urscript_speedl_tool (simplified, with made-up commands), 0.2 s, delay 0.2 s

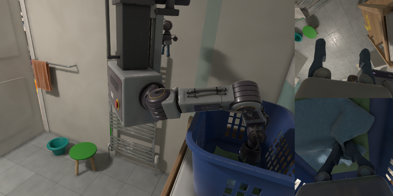R 448 569 610, -1 100 0, 92 1 -40, 2. L 130 193 1252, 0 100 0, 37 0 -93, 72. Base. Camera 1517, 2 39 92, 100 -4 0

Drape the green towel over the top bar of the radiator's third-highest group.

right: speedl(in_tool([0.000, 0.007, 0.028, 0.01, -0.01, 0.00]), a=5)
right: rq_move(105)
left: speedl(in_tool([0.000, 0.000, 0.000, 0.00, 0.00, 0.00]), a=5)
left: rq_move(0)
set_base([0.000, 0.000, 0.00])
